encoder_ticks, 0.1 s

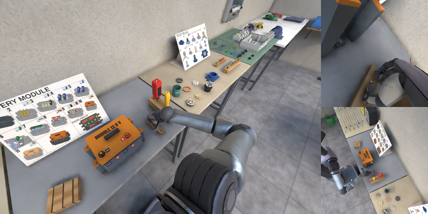R joints 149 116 15 117 -135 -50 30, 415 -345 13, 0 1 -100, 100 -9 0, 10, tips 14 24 90, 15 55 91, 5 36 62, -9 34 55. Torso joints 823. Base. Head -48 49. Camera 102 -61 643, 44 -49 -75, -75 -66 0
3739,3364,2218,3376,510,1475,2390,10,14,24,90,15,55,91,5,36,62,-9,34,55,823,0,0,2048,1498,2600

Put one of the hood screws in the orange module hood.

3740,3365,2218,3376,509,1476,2390,10,14,24,89,14,56,92,5,37,63,-8,34,55,823,0,0,2048,1499,2599
